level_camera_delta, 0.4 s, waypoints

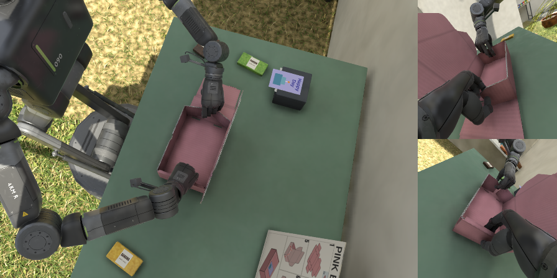R -54 1106 241, 4 100 1, 41 -2 91, 8, tips 13 31 124, 23 53 124, 6 54 123, -10 44 55, -22 42 51. L 18 1114 479, -13 95 -30, -3 30 95, 0, tips 17 -37 106, 19 -51 108, 6 -45 63, -10 -43 56, -22 -42 51. Base. Camera 1153, 3 94 33, 100 -3 0

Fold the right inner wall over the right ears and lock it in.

R501489497505502505503t500498499i499502500m501502500r500500502l501499501 L498503500500500500500t504482488i505517486m500500500r500501500l501501501 B500500500
